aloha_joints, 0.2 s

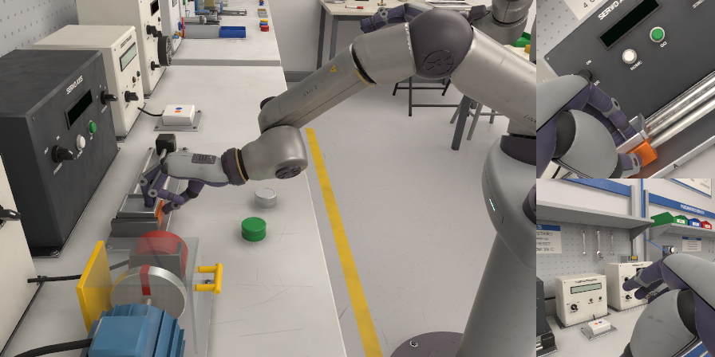R joints -55 16 137 67 -70 -6, 420 -42 1070, 73 35 -59, 67 -54 52, 106, tips 16 -12 136, 28 115 137, 6 116 138, -18 116 134. L joints 8 52 78 27 -31 -41, 759 387 845, 54 16 -82, -79 -23 -57, 16, tips 17 -37 137, 24 -69 138, 6 -70 138, -11 -31 88. Camera 381 1009 1298, 24 -84 -49, -96 -28 2
[0.136, 0.911, 1.367, 0.471, -0.542, -0.709, 0.15, 0.017, -0.037, 0.137, 0.024, -0.069, 0.138, 0.006, -0.070, 0.138, -0.011, -0.031, 0.088, -0.966, 0.276, 2.399, 1.170, -1.230, -0.101, 1.00, 0.016, -0.012, 0.136, 0.028, 0.115, 0.137, 0.006, 0.116, 0.138, -0.018, 0.116, 0.134]

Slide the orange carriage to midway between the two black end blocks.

[0.133, 0.913, 1.367, 0.477, -0.543, -0.713, 0.11, 0.017, -0.042, 0.137, 0.024, -0.069, 0.138, 0.005, -0.071, 0.138, -0.011, -0.031, 0.089, -0.966, 0.276, 2.399, 1.170, -1.229, -0.101, 1.00, 0.016, -0.012, 0.136, 0.028, 0.115, 0.137, 0.005, 0.116, 0.138, -0.018, 0.116, 0.134]
